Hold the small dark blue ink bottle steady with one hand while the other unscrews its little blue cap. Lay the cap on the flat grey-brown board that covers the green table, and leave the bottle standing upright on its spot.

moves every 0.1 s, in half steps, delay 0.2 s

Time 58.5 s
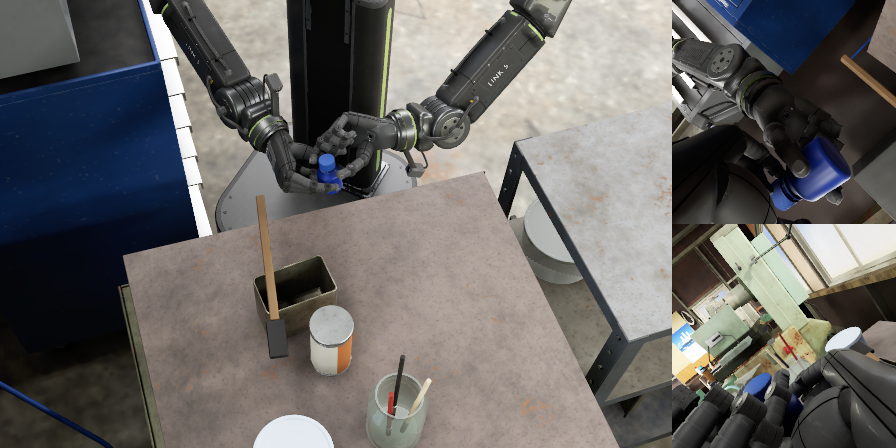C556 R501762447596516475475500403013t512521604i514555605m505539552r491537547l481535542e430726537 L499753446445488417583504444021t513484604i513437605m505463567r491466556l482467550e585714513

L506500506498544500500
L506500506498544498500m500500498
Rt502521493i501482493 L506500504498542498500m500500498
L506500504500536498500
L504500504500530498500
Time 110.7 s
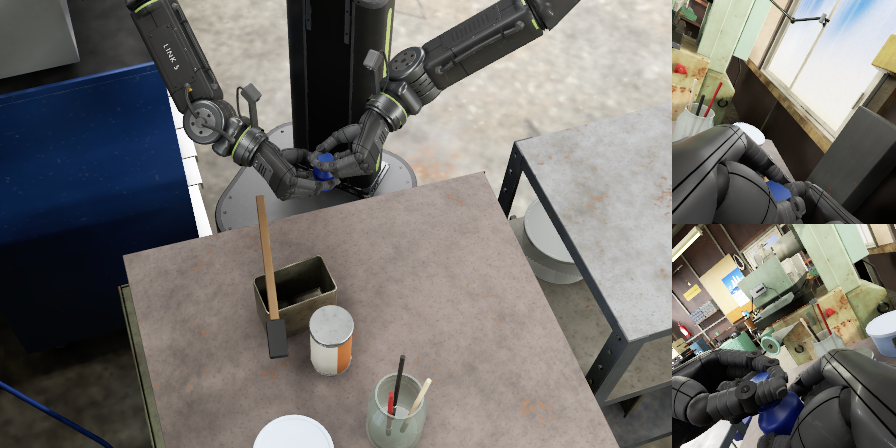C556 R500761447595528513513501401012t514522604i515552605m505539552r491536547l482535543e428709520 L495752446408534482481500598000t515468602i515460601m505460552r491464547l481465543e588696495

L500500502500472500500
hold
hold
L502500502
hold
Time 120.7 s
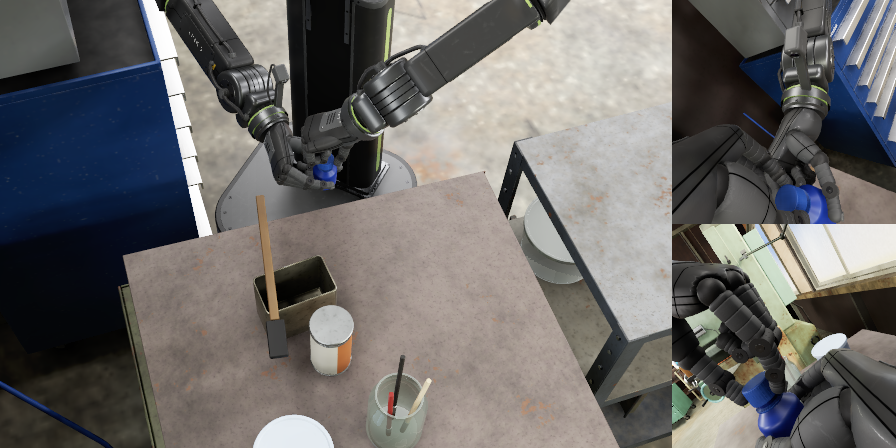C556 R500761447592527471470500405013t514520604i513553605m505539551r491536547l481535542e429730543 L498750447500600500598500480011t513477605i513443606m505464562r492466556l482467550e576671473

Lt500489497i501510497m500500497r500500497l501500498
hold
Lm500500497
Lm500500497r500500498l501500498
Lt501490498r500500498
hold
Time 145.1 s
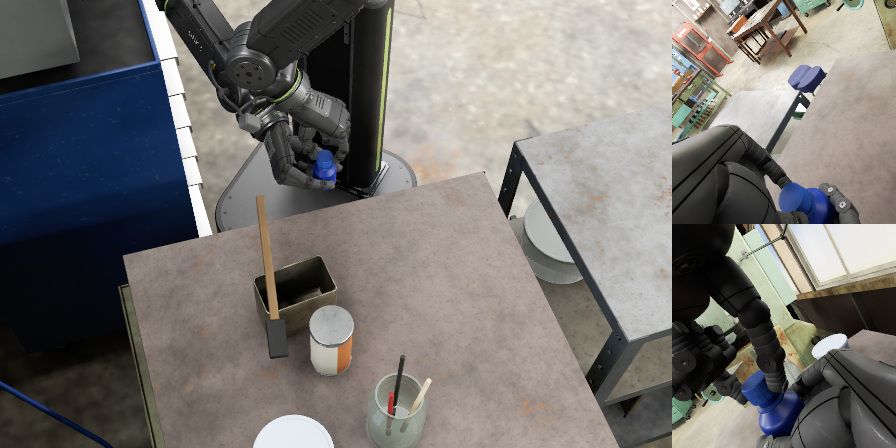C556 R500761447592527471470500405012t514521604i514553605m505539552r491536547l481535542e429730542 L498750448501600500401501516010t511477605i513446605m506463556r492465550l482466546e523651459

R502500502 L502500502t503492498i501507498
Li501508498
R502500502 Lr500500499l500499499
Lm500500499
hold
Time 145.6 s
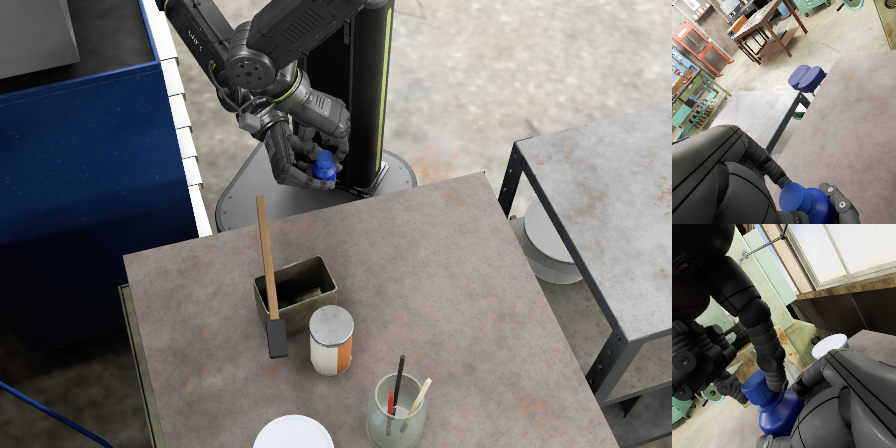C556 R500761447592528471470500405012t514522604i514553605m505539552r491536547l481535542e429730542 L498749448501600500401501516010t512477605i513446605m506463556r492465550l482466546e523651459

hold
Lt502493499i501506499
Lm500500501l500500501
Rt498515495
Lt501493498i501506498r500500501
hold
hold
hold
L502500502
hold
L502502502
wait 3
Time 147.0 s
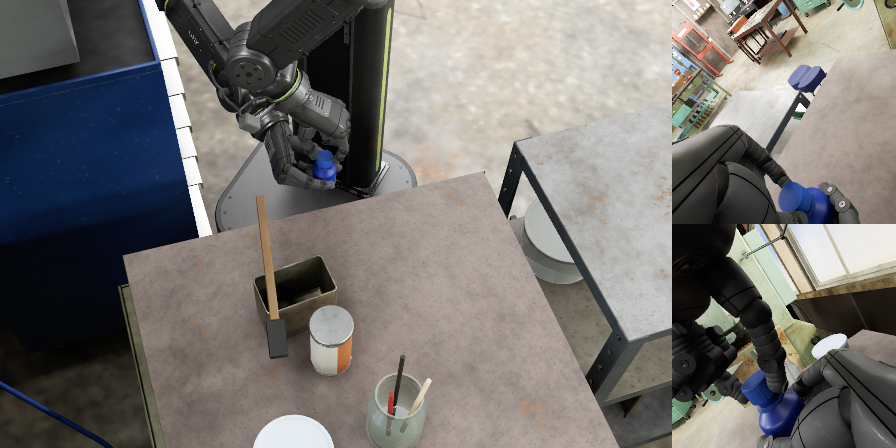C556 R500761447592528471470500405012t514522604i514553605m505539552r491536547l481535542e429730543 L498750448501600500401501516010t511477604i513446605m506463556r492465550l482466546e523651459

Lt501496499i500504499m500500501
Lt500499500i500501500m500500501
Lt500501500i500499500m500500499
Lt500501500i500499500m500500499
Lt500502500i500498500
Lt500502500i500498500
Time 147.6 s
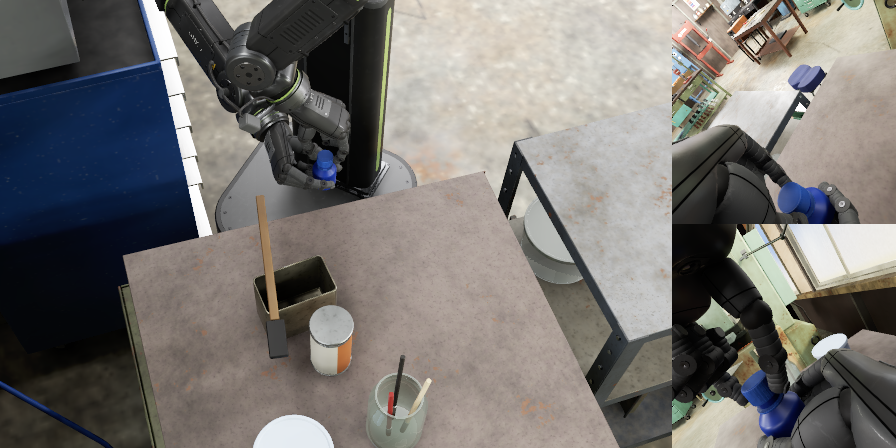C556 R500761447592527471470500405012t513521604i514553605m505539552r491536547l481535542e429730543 L498750448501600500401501516011t511478605i513445606m506463557r492465550l482466546e523651459

hold
Lt501500500i500498500m500500502r500500501l500500501
Li500499500m500501504r500501503
Lm500500505r500501504l500500501
Lt501500500r500501503l500500501
Ll500500501
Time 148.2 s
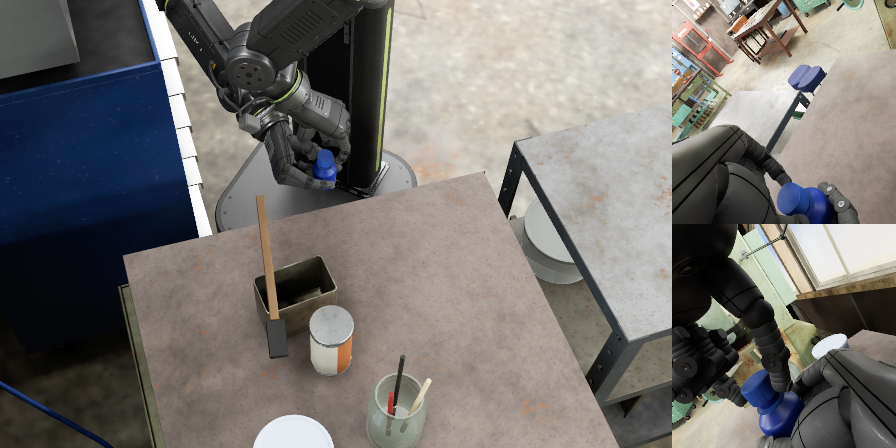C556 R500761447592527471470500405012t513521604i514553605m505539551r491536547l481535542e429730543 L498750448501600500401501516014t512480604i513442606m506464559r492465552l482466546e523651459

Lm499500502r500500501l500500501
Lr500500501l501501503
hold
Ll501501502
hold
L504498500
L504500500
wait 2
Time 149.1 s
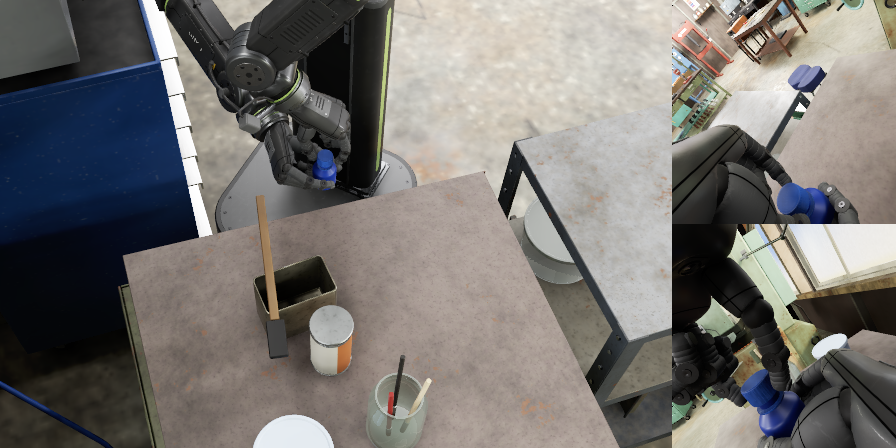C556 R500761447592527471470500405012t513521604i514553605m505539551r491536547l481535542e429730543 L498750447501600500401501516014t512480605i513442606m505463562r492466555l482467550e523651459

hold
Lt501496500i500504500
Lt500495500i500506500
Lt500499500i500506500
Li500506500
Lt501495499i500505499
Lt501489497i501508497m500500498r500500498l500500498
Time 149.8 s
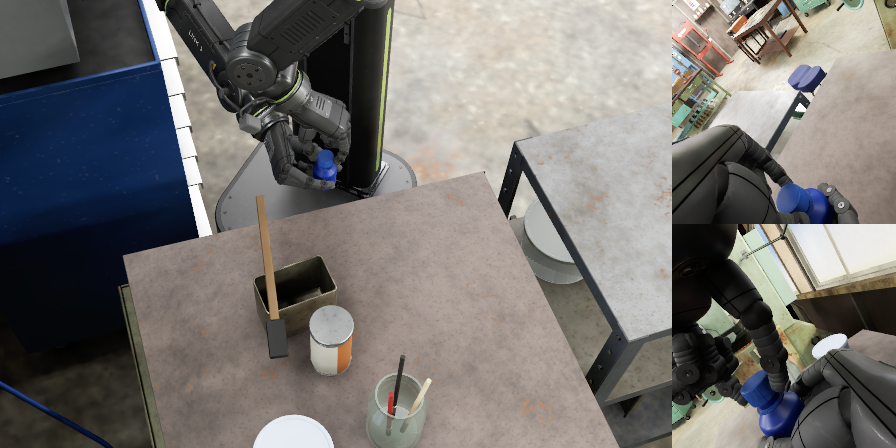C556 R500761447592528471470500405012t513521604i514553605m505539551r491536547l481535542e430730543 L498750447501600500401501516012t512479605i513445606m505463562r492466555l482467550e523651459

Lt502484496i502511495m500500497
Li502511496r500500497
L502498500500496500500i502512496m500500497l500500498
L502498500500482500500r500500498
L502498500500464500500t502487497m500500497r500500498l501500498
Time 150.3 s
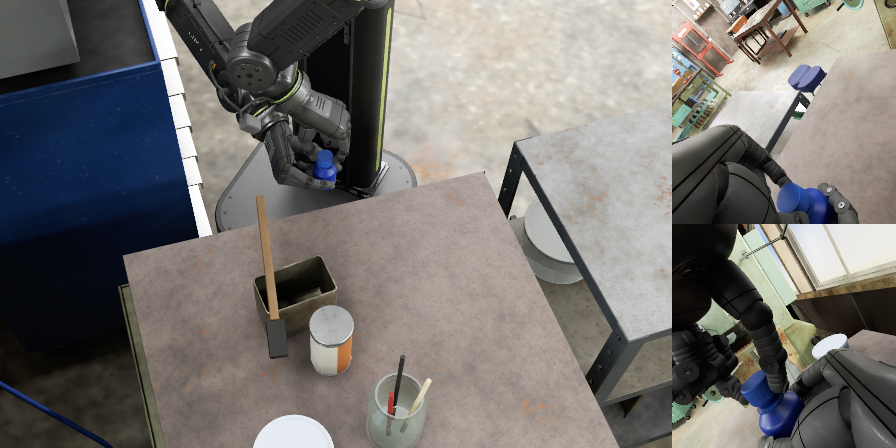C556 R500761447592527471470500405012t513521604i514553605m505539551r491536547l481535542e429730543 L498750447501600500401501516010t512478604i513447605m505463560r492466554l482467548e523651459

L502500502500442500500e494508500
L502498500498424500500t502488497i501511497m500500497r500500498l500500498e492508500
L502498500498412500500t503489497i501510497r500500498
L502498502500408500500t503488497i501511497m500500498r500500498l500500498
L502498502500406500500t504486496i502512496m500500498r500499498l500499498
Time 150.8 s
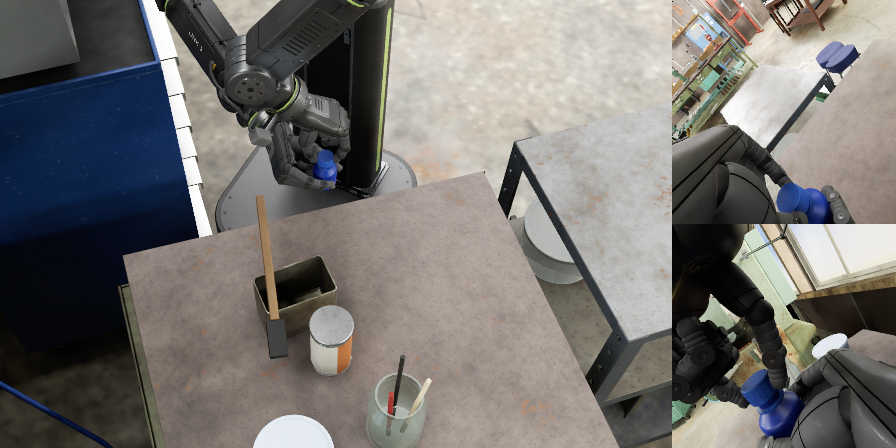C556 R500761447592528471470500405012t513521604i514553605m505539552r491536547l481535542e429730542 L498750447501600500401501486010t511478604i513447605m505463556r492466551l483467546e523653459

Rt500516496 L502498502500406500500e528520497
L504498500500406500500m500499498
L502498500500406500500t503487497r499499499l500499499
L502498500500406500500
L502500502498406500500
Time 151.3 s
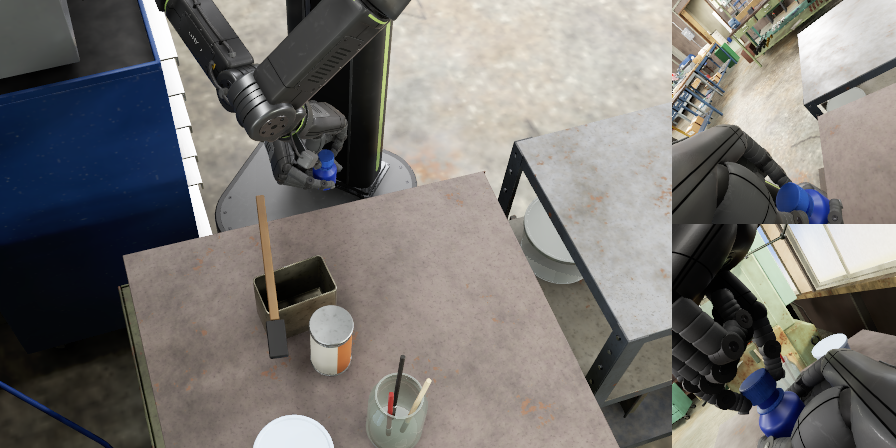C556 R500761447592528471470500405012t513521604i514553605m505539552r491536547l481535542e429730543 L498750447501600500433501426010t512477604i513446605m505463553r492465548l482466543e528657458

L504500502498404500500
L504500502498404502500e576518507
L504498502500406502500e588528511
L504498502500406502500e599536517
L504498502500406500500e599538527
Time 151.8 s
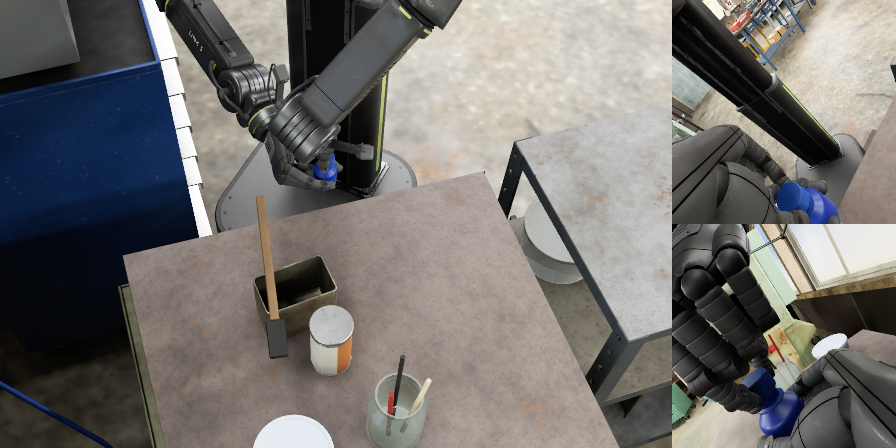C556 R500761447592528471470500405012t513521604i514553605m505539552r491536547l481535542e429730543 L498750447501600500496500400010t512477604i513446605m505462552r491465547l482465543e540659458

L504498500500406500500e597540531
L504498500500406502500
L504498500498404502500
L502498502498404502500
L502498504498408502500e565500536
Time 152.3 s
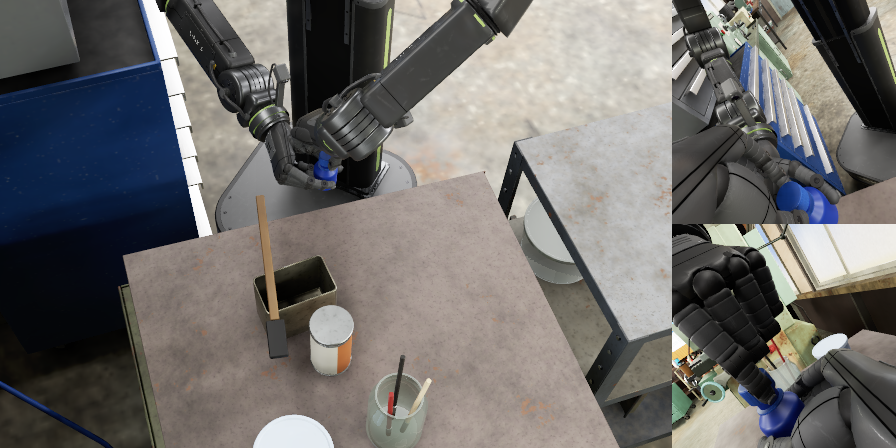C556 R500761447592528471470500405012t513521604i514553605m505539552r491536547l481535542e429730543 L498750447501600500561499421010t513477604i513446605m505462552r491465547l482465543e560666463

L502498504500422502500
L502496504500442502500e539504525
L500496502500466502500
L500494502498484500500
hold
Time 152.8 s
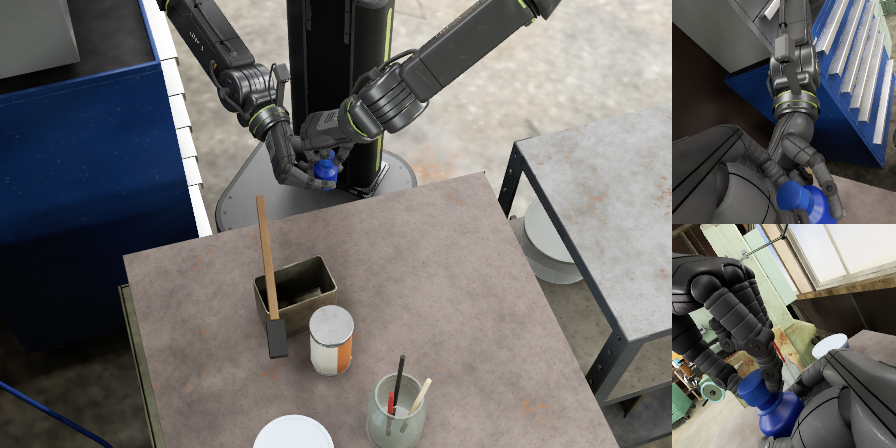C556 R500761447592528471470500405012t513521604i514553605m505539552r491536547l481535542e430730542 L499750447501600500594499467009t513476604i513445605m505462552r491465547l482465543e573666470

Lt500492498i502510498r500499500
Lt500496499i501507499m500500501l500500501
Li501508498m500501502r500500501
Lm500501503r500501502l501501502
Lt500495499
